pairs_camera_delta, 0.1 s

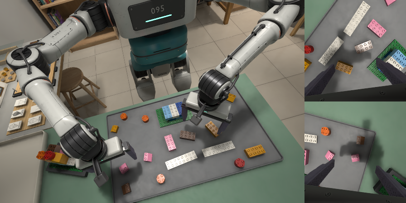R -131 225 584, 14 52 84, -93 35 -6, 128. L 196 89 630, 14 52 84, -88 -32 35, 128. Base. Camera 1470, -15 -52 -84

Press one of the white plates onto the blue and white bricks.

R: position x=+0 y=+0 z=+0 grip=+1 | L: position x=+26 y=+32 z=-11 rotation rx=-2.7 ry=-8.2 rz=-14.1 | base forward=+0 left=+0 turn_left=+0.0
